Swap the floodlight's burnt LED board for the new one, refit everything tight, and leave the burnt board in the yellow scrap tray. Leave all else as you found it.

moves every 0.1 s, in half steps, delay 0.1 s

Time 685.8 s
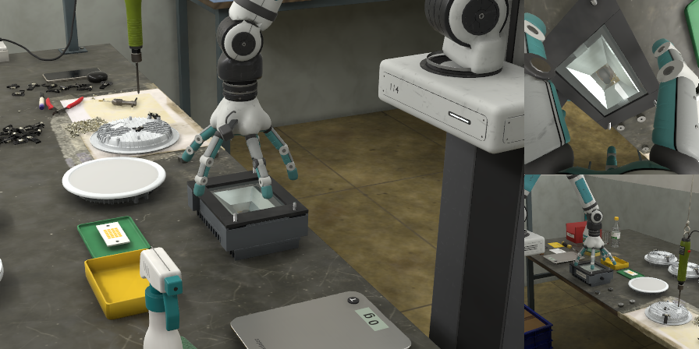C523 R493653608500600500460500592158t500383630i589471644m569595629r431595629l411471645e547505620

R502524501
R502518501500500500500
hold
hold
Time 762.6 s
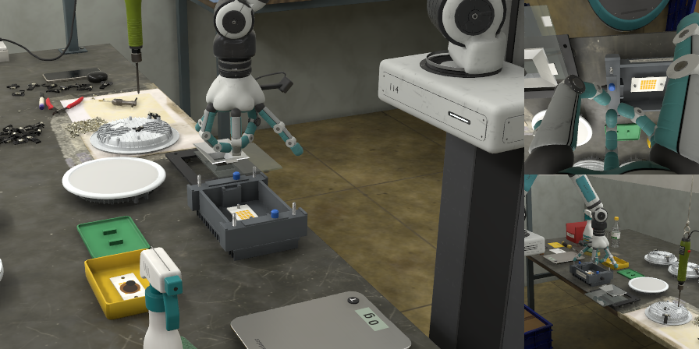C523 R490647626500600500444500417018t500484631i611464630m510514631r490514631l387464629e550503628

R500498500l499500499
hold
hold
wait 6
R502520501
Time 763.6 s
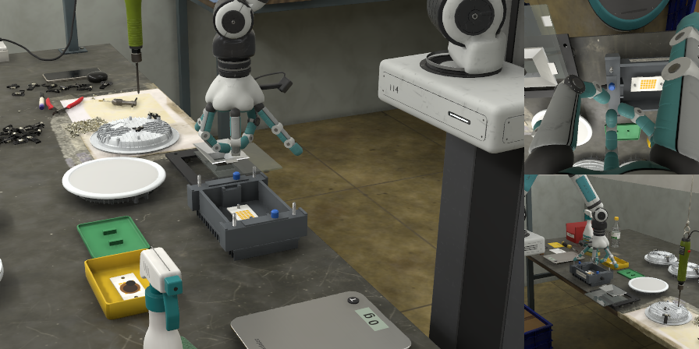C523 R490647626500600500445500417019t500482633i612463630m510514632r489514632l387463629e550503628

R504544501
R502550500
R500544500
R502534501
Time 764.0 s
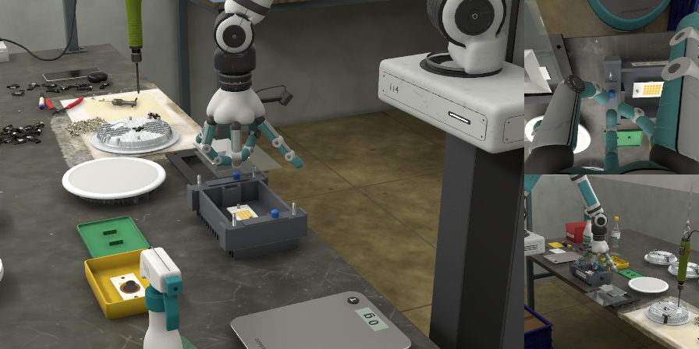C523 R490655625501600500445500417019t500482633i612463630m510514632r489514632l387463629e545506628

R502522501
R502510501
hold
hold
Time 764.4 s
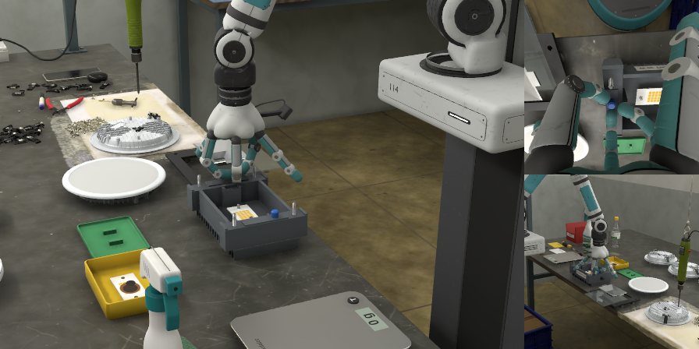C523 R490660625500600500445500417019t500482633i612463630m510514632r489514632l387463629e540509628

hold
Rt500504500m499497500r502497500
Rt500505500m498496500r503496500
Rt500505500r503496500
Rt500501500m499500500r501500500
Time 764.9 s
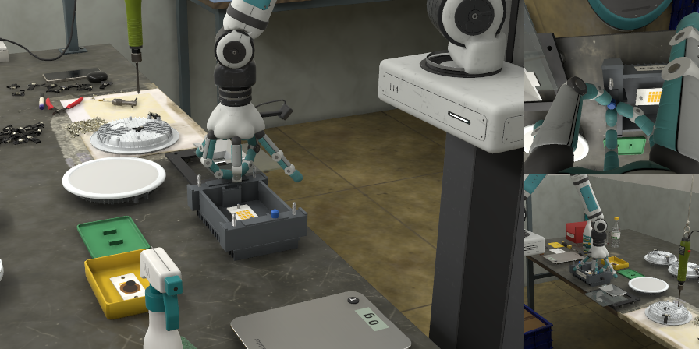C523 R490661625500600500445500417013t500486633i612463630m509512632r491512633l387463629e540509628

Rt500505496i500501500m497497497r503496497l502501502
Rt500510492i497501503m494493494r506492493l506502505
Rt500513489i494502505m493490491r507490490
Rt500511491i493502505m494491492r506491491l506502505
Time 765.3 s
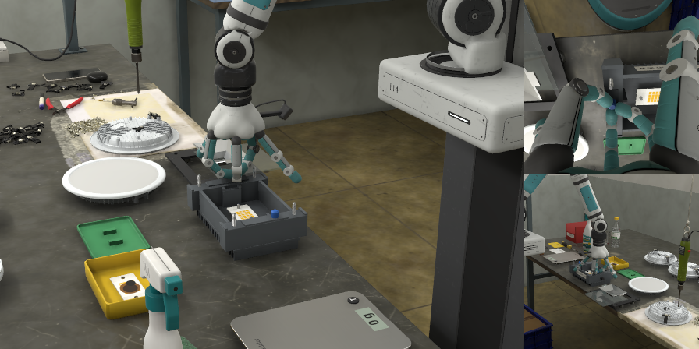C523 R490660625500600500445500417009t500489631i610465632m508511631r493510632l389464631e540509628

Rt500510492i494502505m494491493r506491492l506502505
Rt500510493i494502504m494492494r506491493l506502505
Ri494502504r506492493l506502504
Rt500516486i497501502m491488488r509487487l506502504
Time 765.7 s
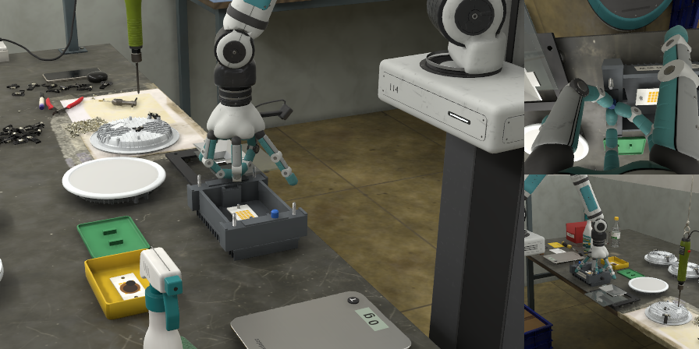C523 R490660625500600500445500417008t500489632i601467639m507510631r493510632l397467638e540509628

Rt500522477i496501502m487482480r513481479l507502504
R502496500t500522476i495501503m486481479r513481478l507502504
R502490500t500523476r514480477l507502504
R501484498i495502502m486481478l506502503
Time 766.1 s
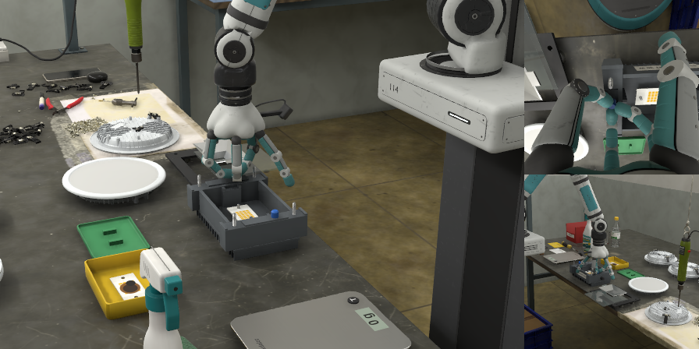C523 R490660625500600500445500417008t500490632i597469642m508510632r493510632l404469642e540509628

R502480493i497501501
R502484483i497501501m485481478l503501501
R502490467i497501501
R504496456
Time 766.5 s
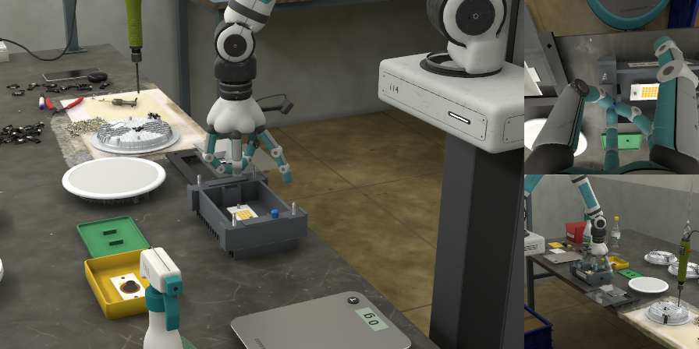C523 R490657622500600500445500417007t500490632i591470644m508510632r493510632l410471645e543507627

R505498452
R504498458
R505498468
R504498481
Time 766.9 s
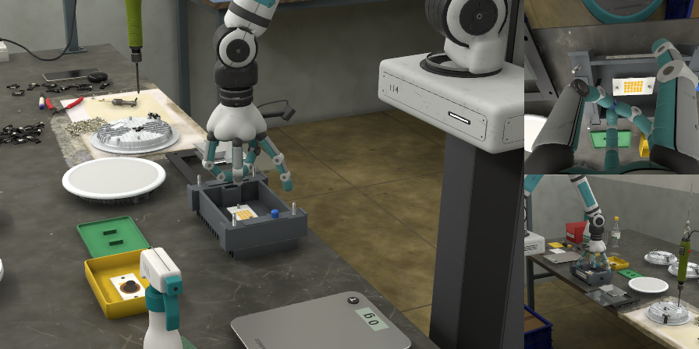C523 R491657612500600500445500417007t500490632i589471645m508510632r493510632l411471645e544507622

R502498491
hold
hold
Ri507498496l493498496
Ri519494487l481494487
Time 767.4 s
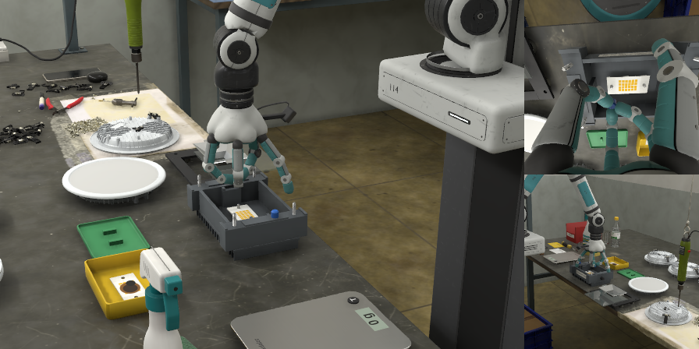C523 R491656610500600500444500417007t500490632i589471645m508510632r493510632l411471645e544507621

Ri521493486l480493486
Ri516495488l484495488
hold
hold
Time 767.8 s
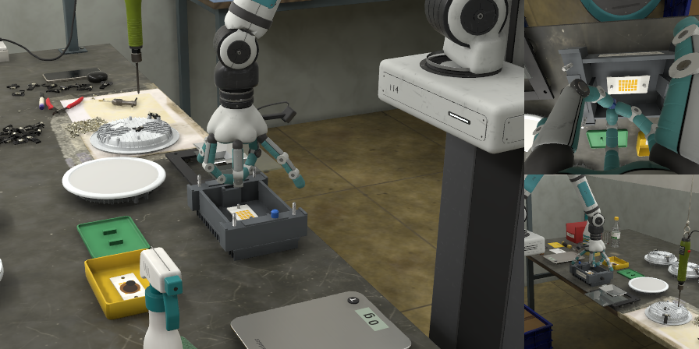C523 R491657610500600500444500417007t500490632i610464631m508510632r493510632l391464631e544507621

hold
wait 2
R502520501
R502540501
R500544502500500502500
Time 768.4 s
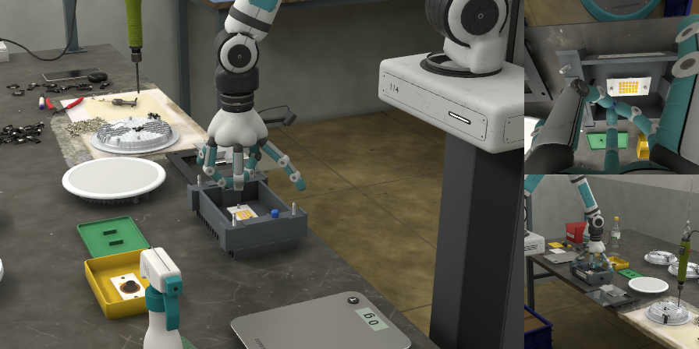C523 R491658610500600500445500417007t500490632i610464630m508510632r493510632l389464630e542508620

R500538502
R502528501
R502520501
hold
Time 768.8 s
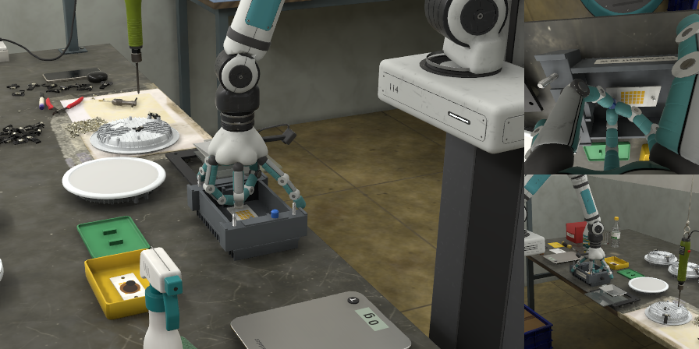C523 R491667611500600500445500417007t500490632i610464630m508510632r493510632l389464630e536513619

R500502502
hold
hold
R502504501
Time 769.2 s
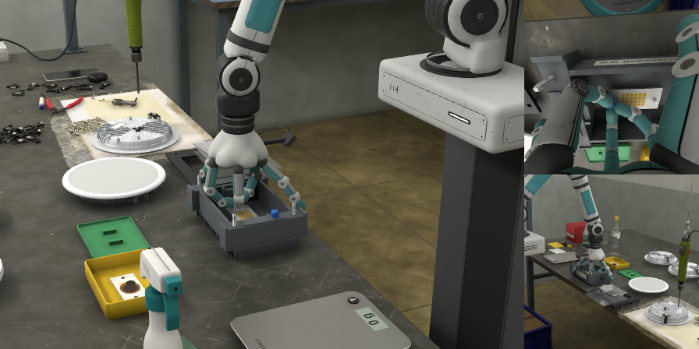C523 R491668611500600500445500417007t500490632i610464630m508510632r493510632l389464630e535514619

R502508501
R502510500
R502514500
R500516500
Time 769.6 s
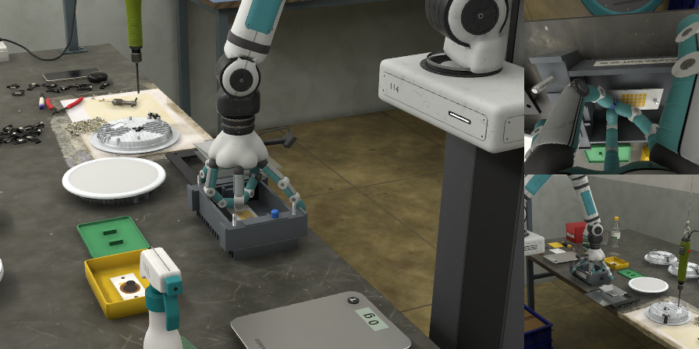C523 R491669611499600500445500417008t500490632i610464630m508510632r493510632l389464630e535514619

R500520500
hold
hold
R502514500
R502510500
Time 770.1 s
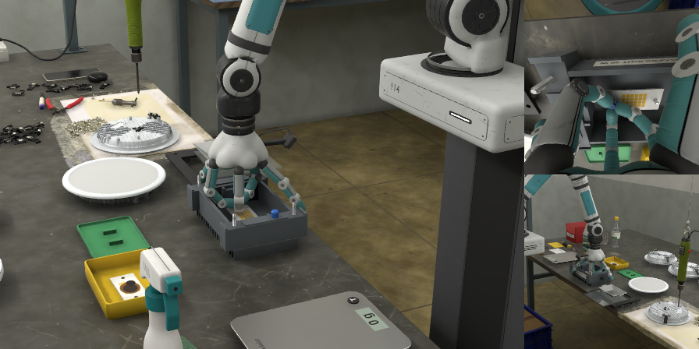C523 R491669611499600500444499417008t500490631i610464630m508510631r493510632l389464630e534514619

R502506501
R502502501
R500498500
R500494500
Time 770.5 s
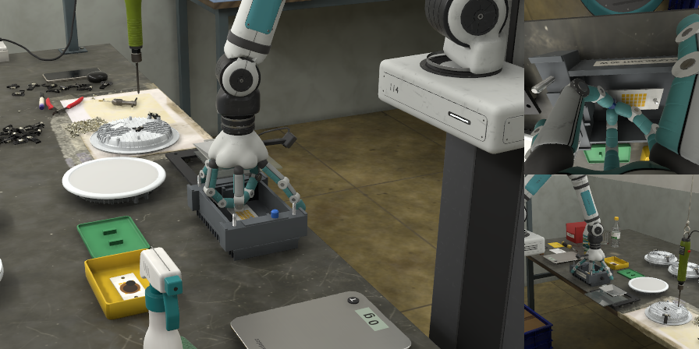C523 R491669611499600500445500417007t500490632i610464630m508510632r493510632l389464630e535514619

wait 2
Rt500518482i501500499m488485484r511484483
Rt500507495i501500500m495494495r504494495l499500500
Rt500499500i501500500m500501500r500501500l500501500
Ri499500500l501500500
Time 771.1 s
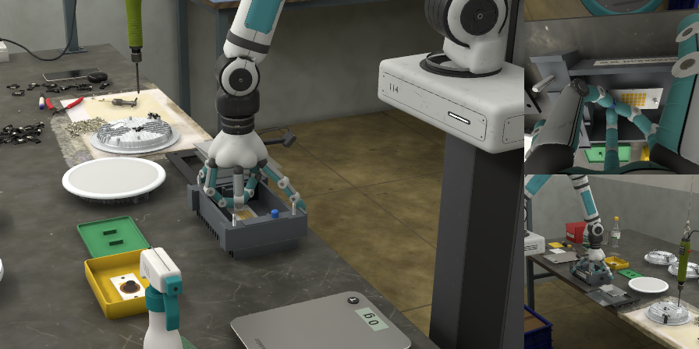C523 R491668611500600500445500417007t500489632i611464630m508510632r493510632l389464630e535514619

R502498501t500499500m501501500r499501500
Rt500499500m501502500r499502500
Rt500497500m502502500r498502500
Rt500497500m501501500
Rt500497500i503499498
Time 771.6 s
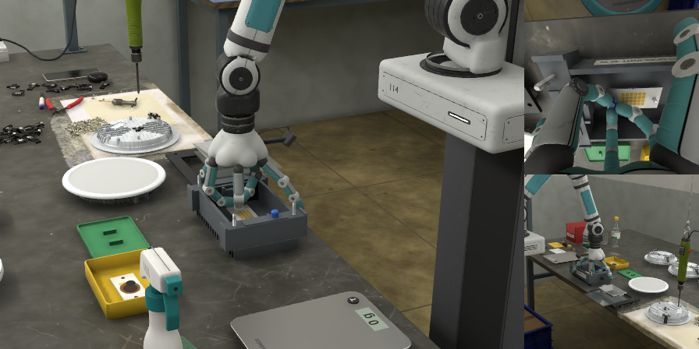C523 R491668611499600500445500417010t500488632i608465632m509511632r493511632l392465631e535514619

Ri502500500m500501500l496499498
R500494502i500500501l497499499
R500474502i501500500l500500501
R502448501i502499498l499500500
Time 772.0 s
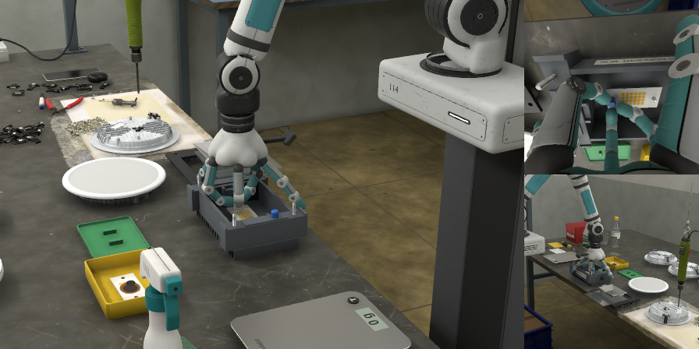C523 R491667611500600500445500417015t500485632i610465631m509512632r491513632l388464630e536513619

R502424501i503499498
R502412500500502500500
R506434492500512498500
R513466485500526498500
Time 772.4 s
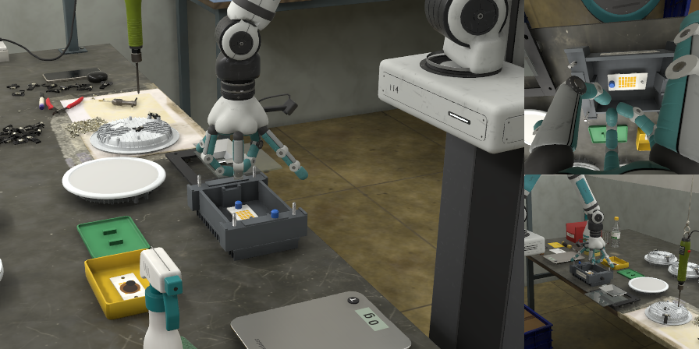C523 R491651610499600500443499418015t500485632i613463629m509513632r491513632l387464629e547505621

R518486471500542500500
R525490459500554500500
R533494449500566500500
R539496441500574500500
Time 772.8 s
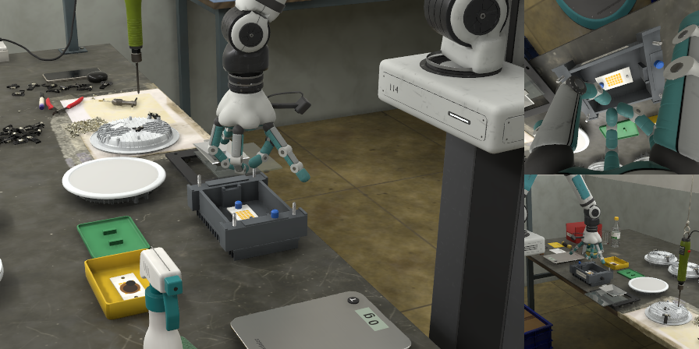C523 R496647603500600500418500442015t500485632i613463629m509513632r491513632l387464629e553502619

R539496441498574500500
R534498446498568500500
R528500456498558499500
R525500465498548499500
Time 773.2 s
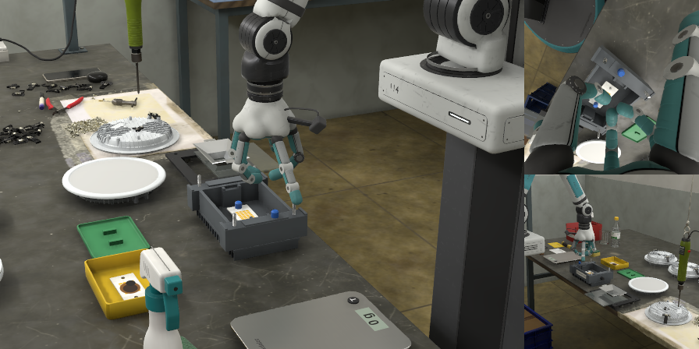C523 R504647590499600501400499492015t500484632i613463629m509513632r491513632l387464629e557501615

R520498473498538500500
R516498480500528500500
R508498490500516500500
hold
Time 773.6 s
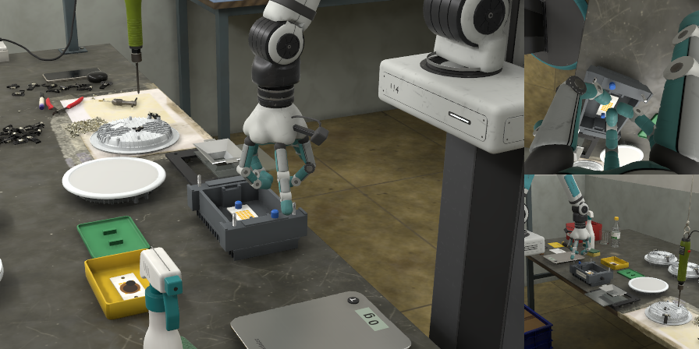C523 R508647584500600501402500518015t500484632i613463629m509513632r491513632l387464629e559501612

hold
hold
hold
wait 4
R501522504t500498500m501502500r498502500
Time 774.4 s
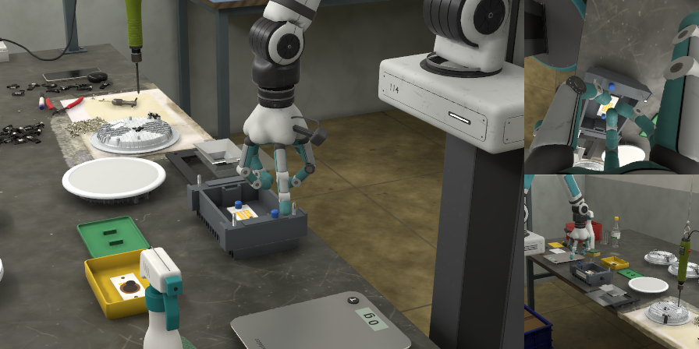C523 R508647584500600500402500519015t500485632i613463629m509513632r491513632l387464629e559501612

R501544504
R501550504
R501544504
R503534503
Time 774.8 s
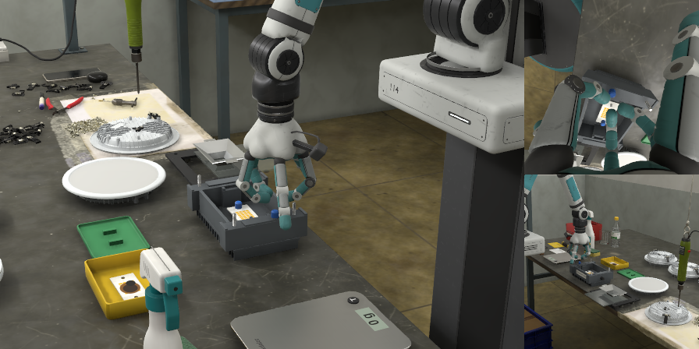C523 R508654584500600500402500519019t500483632i613463629m510514632r490514632l387464629e553504609

R502522501
R500510502
hold
hold
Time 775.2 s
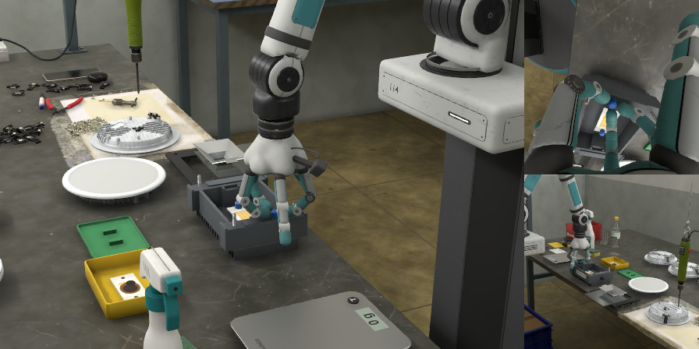C523 R508661584500600500402500519020t500483632i613463629m510514632r489514632l387464629e549507606

hold
Rt500503500m498498500r502497500
Rt500505500m497496500r503496500
Rt500505500r503496500
Rt500501500m499498500r501499500
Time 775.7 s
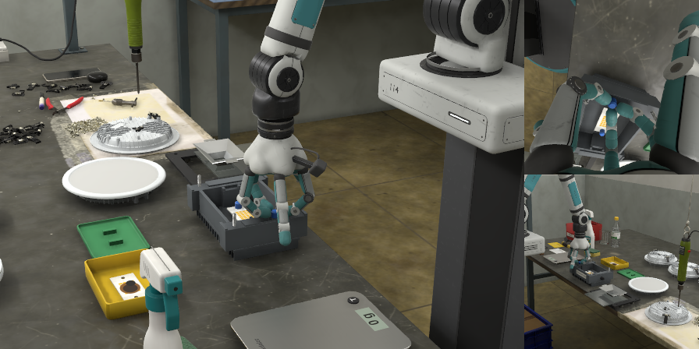C523 R508661585500600500402500519013t500486633i613463629m509512632r491512633l387464629e549507607

Rt500505497i499500501m498496497r503496497l501500501
Rt500509492i496501504m495492493r505493493l504501504
Rt500512490i493502506m493491491r507491491l507502506
Rt500508493i493502506m495493494r505494494l507502506
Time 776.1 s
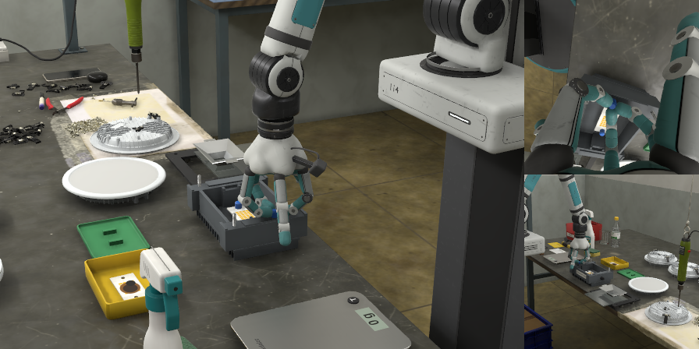C523 R508661585500600500402500519008t500489631i611464631m508510631r493509631l389464631e549507607

Rt500507495i494502505m495493495r504494496l506502505
Ri494502505l506502505
Ri494502505l506502505
hold
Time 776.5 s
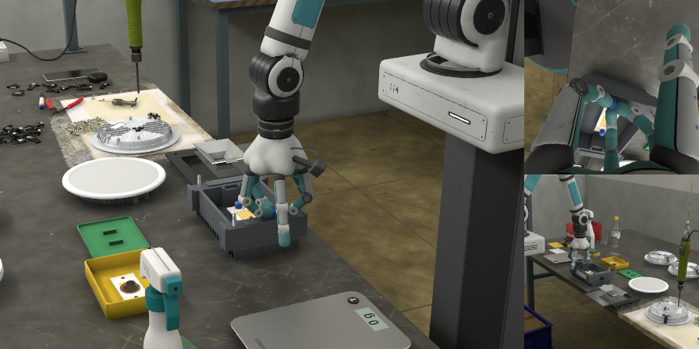C523 R508661585500600500402500519008t500489631i603466638m507510632r493509631l397467638e549507607

Rt500507495m496494495r504496496
Rt500511491i500500499m493491491r507492492l500500499
Rt500516486i501500500m490487487r510488488l500500499
R500496502t500517485i499501501m490486486r510488487l501500501
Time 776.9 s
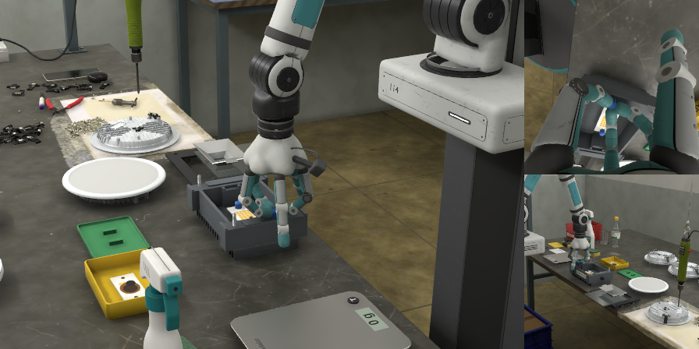C523 R508661585500600500402500519008t500489631i599468640m507510632r493509631l401468640e549507607

R500490502i495502503r510487487l506502504
R499484504i496501502l506502504
R496482507i499500500l500500499
R487484515i498501501l494498496
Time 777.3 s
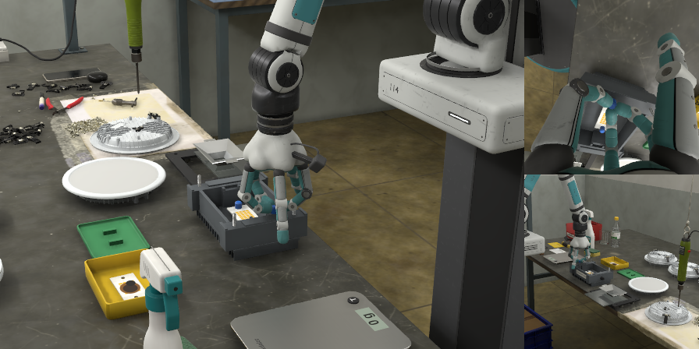C523 R507658585500600500402499519008t500489631i596469642m507510632r493509632l408470645e550506607

R478490528i496501502m489485485r511487486
R472496536
R468498537i496501502
R471498532
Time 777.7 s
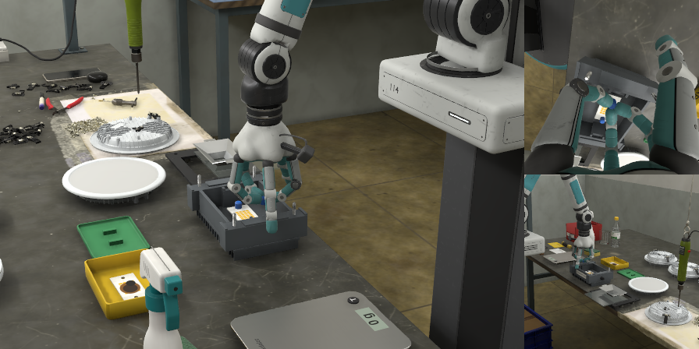C523 R502657591500600500402500519008t500489631i593470644m507510632r493509632l403469642e549506611

R479498526500500500500i497501501
R488498517
R494498510
hold
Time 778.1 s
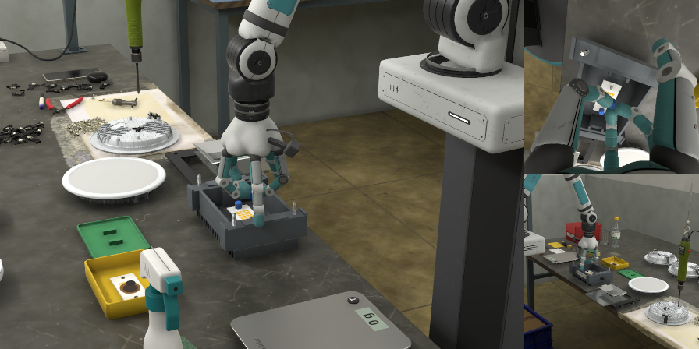C523 R498657595500600500402500519008t500489631i589471645m507510632r493509632l403469642e547506613

hold
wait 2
Ri515495490l491497493
Ri519494487
Ri519494486l491497493
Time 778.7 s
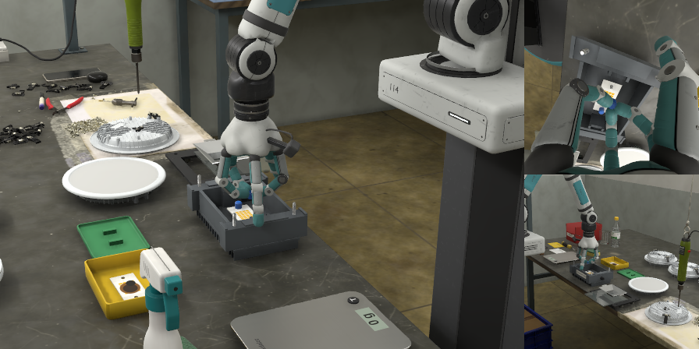C523 R498657595500600500402500519008t500489631i596469641m507510632r493509632l401468641e547507613

Ri512496491l491497493
Rl491497493
Rl492497492
Rl492497492
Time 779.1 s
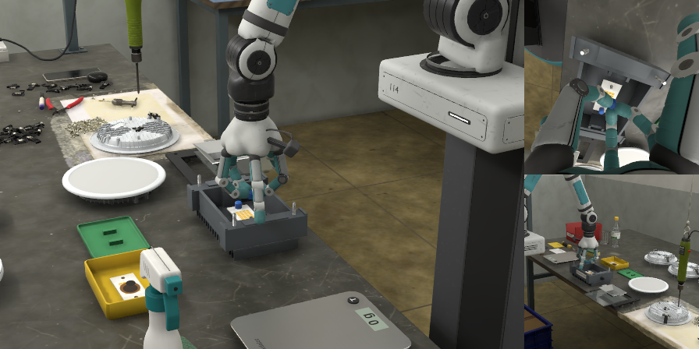C523 R498657595500600500402500519008t500489631i612464629m507510632r493509632l393465634e547507613

Rl492497492
hold
hold
R502520501
R503540503
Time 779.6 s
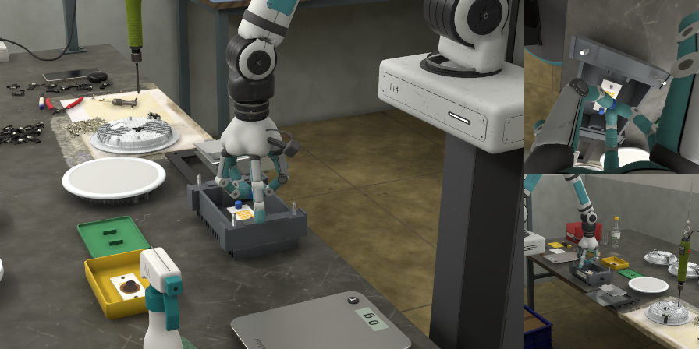C523 R498657595500600500402500519008t500489631i612464629m507510632r493509632l387463629e547507613

R500544502
R500538502
R502528501
R502518501
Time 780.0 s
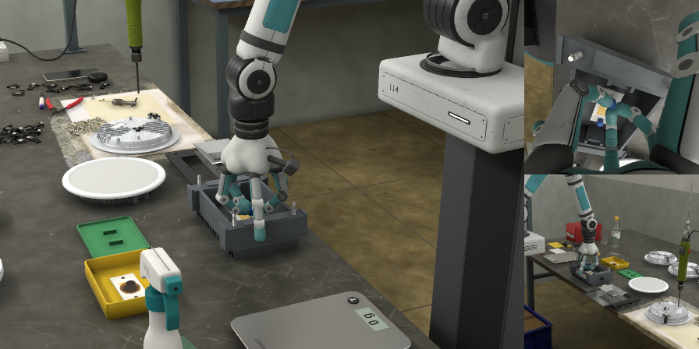C523 R498666595500600500402500519008t500489631i612464629m507511632r493509632l386463628e540512611

R500508502
hold
hold
R498502500
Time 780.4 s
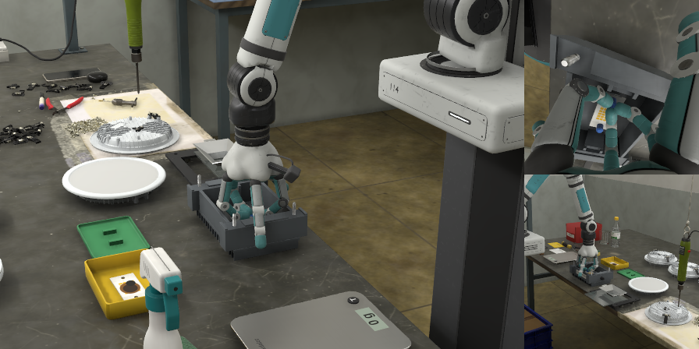C523 R498668595500600500402500519007t500489631i612464629m507511632r493509632l386463628e538513610

hold
hold
R500502498
R502502500
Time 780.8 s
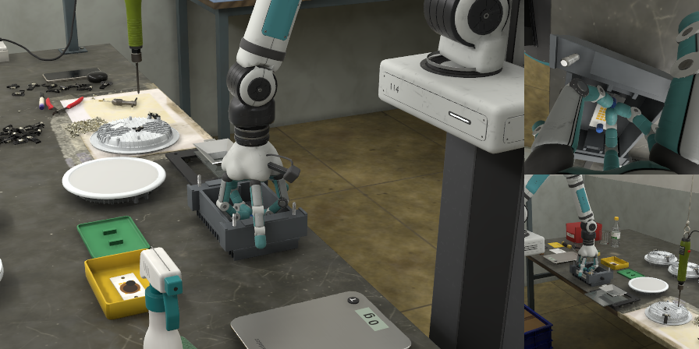C523 R498668595500600500402500519007t500489631i612464629m507511632r493509632l386463628e538513610

hold
R502502501
R503502503
R501502504
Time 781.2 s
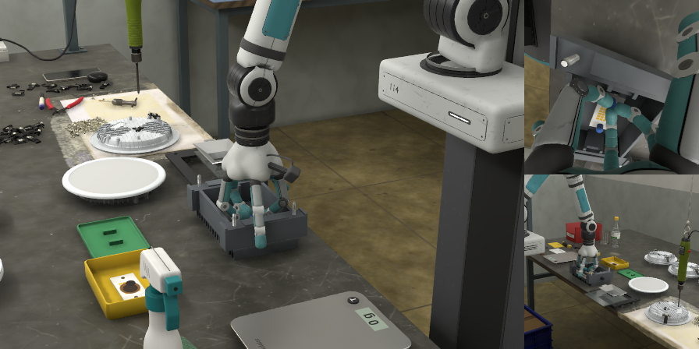C523 R498668595500600500402500519007t500489631i612464629m507511632r493509632l386463628e539513610

hold
R499502504
R499502502
R498502500
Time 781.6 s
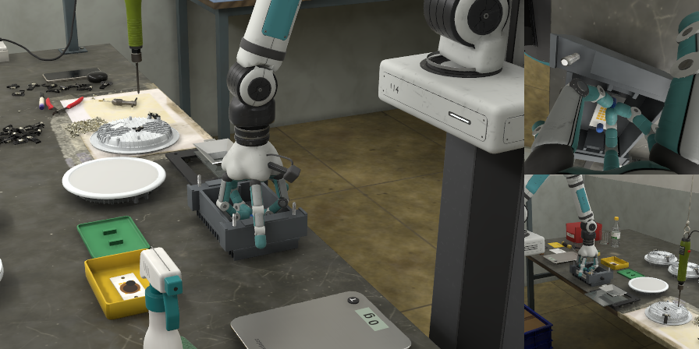C523 R498668596500600500402500518007t500489631i612464629m507511632r493509632l386463628e538513610

hold
R500502500
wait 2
R498502500
R496502499
R497502497
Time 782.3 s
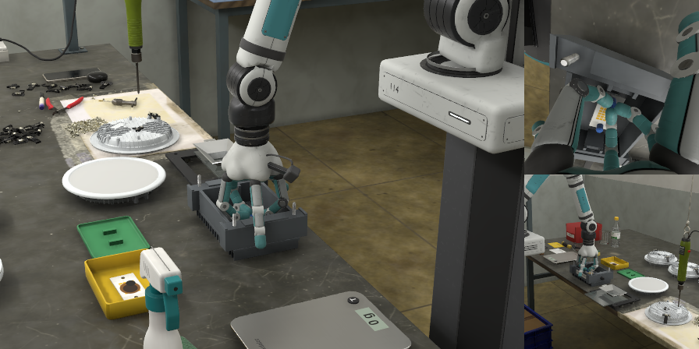C523 R498668595500600500402500519007t500489631i612464629m507511632r493509632l386463628e538513610

hold
R499502496
R501502498
R503502497
R504502499
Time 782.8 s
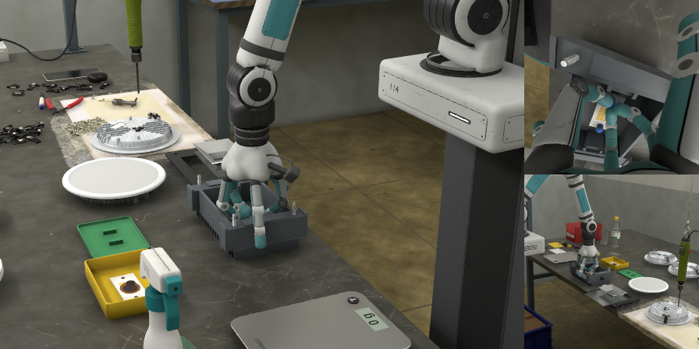C523 R498668595500600500402500519007t500489631i612464629m507511632r493509632l386462628e538513610

R504502501
R507502502
R505502503
R503502505500500498500
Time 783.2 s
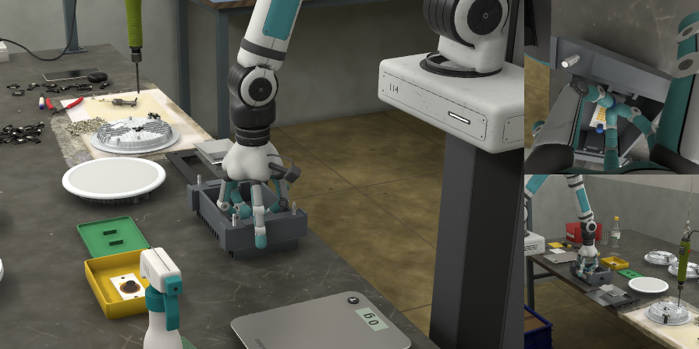C523 R498668595499600500402499519007t500489631i612464629m507511632r493509632l386462628e539513610

hold
R501502506
R499502506
hold
